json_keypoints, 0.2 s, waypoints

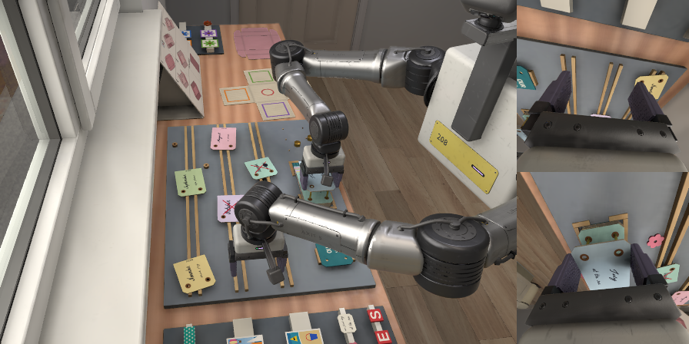R 357 -165 85, 0 0 -100, 97 -25 0, 75. L 620 42 115, 0 -1 -100, 97 -26 0, 88. Base. Camera 862 577 894, -30 -68 -66, -92 38 3
{"right": {"points": [357.3, -164.9, 205.5, 310.8, -153.7, 85.5, 403.4, -177.3, 85.5]}, "left": {"points": [619.9, 42.8, 235.0, 672.5, 28.1, 115.3, 568.1, 56.3, 114.8]}, "base": [0.0, 0.0, 0.000]}

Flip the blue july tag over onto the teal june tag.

{"right": {"points": [358.2, -164.4, 201.5, 314.7, -154.0, 81.5, 401.3, -176.1, 81.5]}, "left": {"points": [619.8, 43.0, 234.9, 672.2, 28.0, 115.2, 568.0, 56.4, 114.7]}}
